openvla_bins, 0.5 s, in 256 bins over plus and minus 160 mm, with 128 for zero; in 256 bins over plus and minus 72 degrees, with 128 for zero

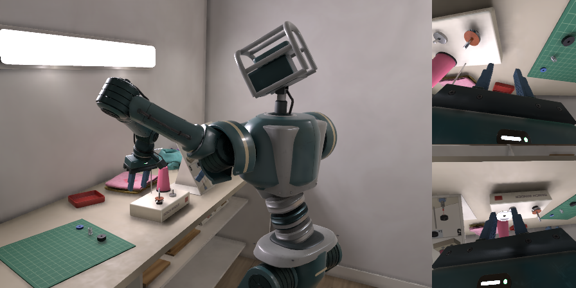R -62 128 1363, -54 80 27, -18 20 -96, 31. L -280 147 1235, -25 88 41, -70 13 -70, 44. Base. Camera 553, 3 -98 -21

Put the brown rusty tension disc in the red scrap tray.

128 128 128 128 128 128 64 179 130 159 133 133 135 103 128 128 128
